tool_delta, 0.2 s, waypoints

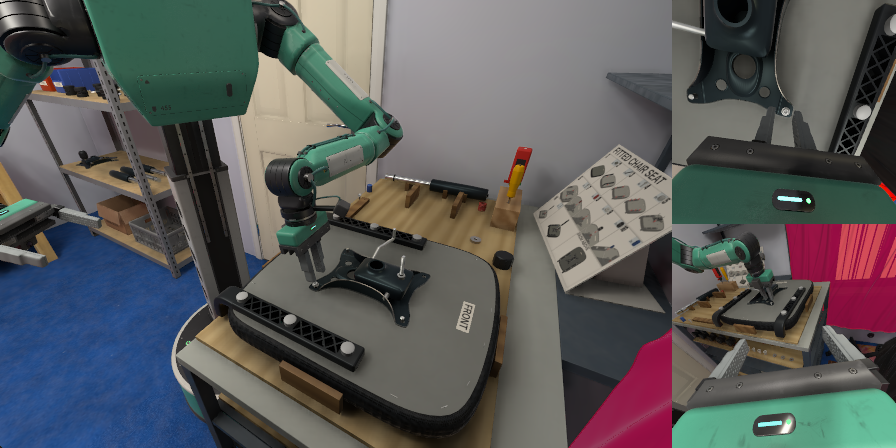R -488 295 454, 96 26 -7, -8 1 -100, 110. L -49 410 498, 18 98 -10, -50 0 -86, 26. Base. Camera 523, -1 51 86, 100 1 0

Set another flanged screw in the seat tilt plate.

R500500500 L470384479499490504500 B500500500
